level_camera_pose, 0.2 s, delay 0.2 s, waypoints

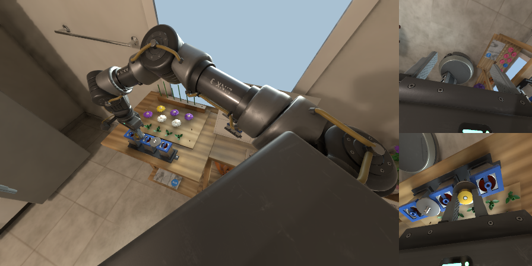R -300 526 379, 0 100 0, -85 0 52, 27. L -605 441 40, 0 100 0, 24 0 97, 110. Base. Head -34 54. Camera 643, 0 81 59, 100 0 0
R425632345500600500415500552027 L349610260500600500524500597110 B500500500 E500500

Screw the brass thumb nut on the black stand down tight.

R425632345500600500451500587014 B500500501
